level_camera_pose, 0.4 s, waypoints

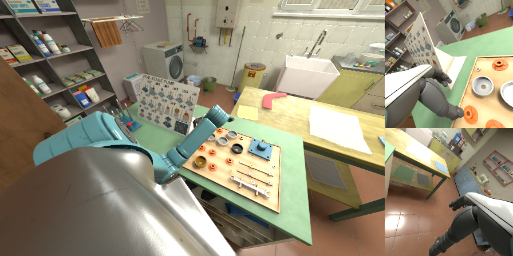R 536 316 -240, 0 100 0, 92 0 39, 96, tips 15 -12 123, 21 106 124, 4 106 125. L 49 498 466, 0 100 0, 52 0 -86, 67, tips 15 -6 125, 23 -87 126, 7 -88 125. Base. Head 53 45. Camera 1459, 0 70 71, 100 0 0
R634579190500600500592500539096t500500500i500500500m500500500 L512624367500600500552500414067t500500500i500500500m500500500 B500500500 E500500

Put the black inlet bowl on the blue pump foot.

L548627359500600500550500414067m500500501
